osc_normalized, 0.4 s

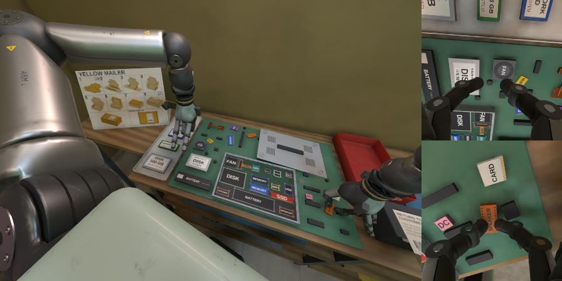R 472 -251 37, 1 2 -100, -15 -99 -2, 7, tips 0 -14 144, 23 100 131, 0 11 145, -23 98 133. L 447 331 134, 0 0 -100, 98 20 0, 21, tips 0 20 145, 23 -102 130, 0 -18 146, -23 -102 130. Base. Head 30 48. Camera 123 40 552, 58 34 -74, 50 -86 0

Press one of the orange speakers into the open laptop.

[-0.004, -0.001, -0.038, 0.000, 0.000, 0.000, 0.80, 0.000, 0.000, 0.000, 0.000, 0.000, 0.000, 0.000, 0.000, 0.000, 0.000, 0.001, -0.004, 0.000, 0.000, 0.000, 0.000, 0.000, 0.000, 0.68, 0.000, 0.000, 0.000, 0.000, 0.000, 0.000, 0.000, 0.000, 0.000, 0.000, 0.000, 0.000, 0.000, 0.000, 0.000, 0.000, 0.000]
